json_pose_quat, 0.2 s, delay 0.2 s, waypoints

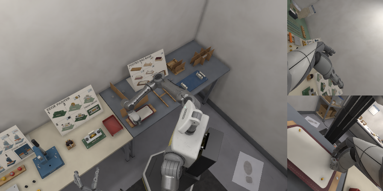R 474 -154 45, 1 1 -100, -95 30 -1, 25, tips 15 30 134, 26 71 135, 7 71 135, -11 44 71. L 508 452 488, 57 -81 17, -82 -57 2, 104, tips 9 10 133, 25 -112 135, 7 -113 135, -11 -113 131. Base. Camera 146 596 1735, 19 -51 -84, -91 -41 4
{"right": {"position": [0.474, -0.154, 0.045], "rotation": [0.008, -0.593, 0.805, 0.001], "gripper": 0.025, "thumb": [0.015, 0.030, 0.134], "index": [0.026, 0.071, 0.135], "middle": [0.007, 0.071, 0.135], "ring": [-0.011, 0.044, 0.071]}, "left": {"position": [0.508, 0.452, 0.488], "rotation": [0.361, 0.573, -0.290, 0.676], "gripper": 0.104, "thumb": [0.009, 0.010, 0.133], "index": [0.025, -0.112, 0.135], "middle": [0.007, -0.113, 0.135], "ring": [-0.011, -0.113, 0.131]}, "base": [0.000, 0.000, 0.000]}

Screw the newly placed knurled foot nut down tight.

{"right": {"position": [0.475, -0.153, 0.047], "rotation": [0.003, -0.803, 0.595, -0.001], "gripper": 0.026, "index": [0.025, 0.071, 0.135]}, "left": {"position": [0.508, 0.453, 0.487], "rotation": [0.361, 0.573, -0.291, 0.676]}}
